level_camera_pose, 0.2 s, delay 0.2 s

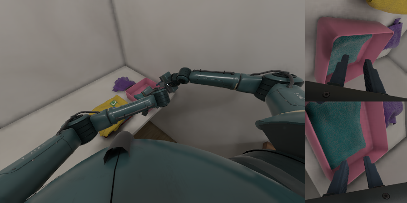R 44 445 496, -50 74 45, -54 -68 51, 29. L -32 446 406, -32 69 64, -63 -66 40, 29. Base. Head -14 50. Camera 1335, 0 77 64, 100 0 0
R511611374450574545446432551029 L492611352468569564437434540029 B500500500 E500500

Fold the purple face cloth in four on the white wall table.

R508603371456581539446441560031 L487604348473577558434442547033
